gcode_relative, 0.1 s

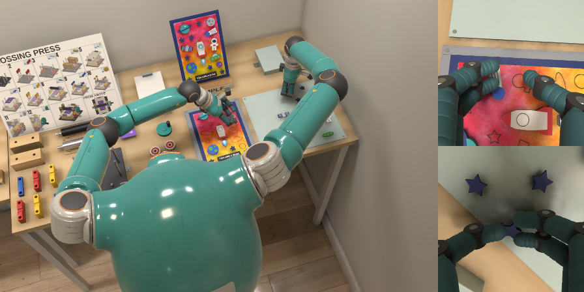R 509 -506 9, 1 0 -100, -81 58 -1, 6, tips 0 -13 129, 12 10 130, -12 10 130. L 434 -260 52, 1 -58 -81, -100 -1 -1, 26, tips 0 22 145, 12 -21 146, -12 -21 147. Base. Camera -483 -23 1381, 52 -10 -85, -26 -96 -4

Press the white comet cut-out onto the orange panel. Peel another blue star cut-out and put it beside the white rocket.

T1 G91 G1 X-0.8 Y5.1 Z10.9 A0.0 B0.0 C-0.5 S0.0
T2 G91 G1 X-0.4 Y11.0 Z0.9 A0.0 B0.0 C0.0 S26.2
